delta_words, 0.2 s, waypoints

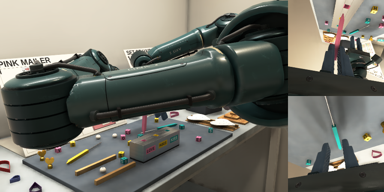R 60 303 1048, 33 91 26, -62 -1 79, 25. L -2 206 800, 53 56 63, -77 0 64, 8. Base. Camera 370, 0 22 98, 100 -1 0

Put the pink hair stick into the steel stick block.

R right 0 ccw 1 L left 7 down 4 away 3 tipaway 3 tipright 3 close 3 B499500500
